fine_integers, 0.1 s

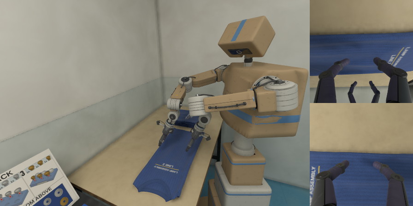R 493 -109 84, 39 -15 -91, -37 -93 0, 59, tips 0 -38 146, 0 37 147. L 318 -41 85, 39 -15 -91, 37 93 0, 59, tips 0 38 146, 0 -38 147. Base. Camera 412 859 692, 10 -94 -31, -99 -8 -9
49319,-10914,8384,29389,-5610,6440,5920,0,-3840,14604,0,3740,14658,31755,-4131,8493,5084,26612,-1091,5927,0,3829,14597,0,-3758,14665,0,0,0

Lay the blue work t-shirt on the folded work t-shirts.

49330,-10860,6019,29414,-5598,6467,5984,0,-3864,14607,0,3811,14661,31702,-4025,6153,5104,26614,-1098,5957,0,3799,14600,0,-3780,14668,1,-2,1
